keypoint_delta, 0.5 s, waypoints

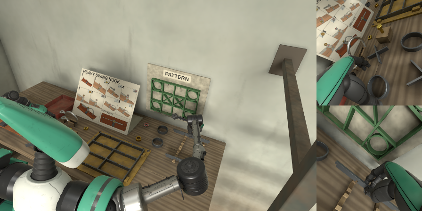R 230 791 854, 0 100 0, 35 0 94, 0, tips 15 40 124, 23 55 125, 3 53 125, -9 40 60, -20 38 54. L -609 805 909, 0 100 0, -94 0 -34, 89, tips 15 5 125, 23 -99 125, 6 -98 125, -10 -40 66, -21 -39 59. Base. Camera 851, 4 57 82, 100 -6 0

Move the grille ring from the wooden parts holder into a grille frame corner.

R309483460511499495486499505t504524489i498488495m502488494r500500500l501500500 L500500500t500500500m500500500r500500500l500500499 B500500500
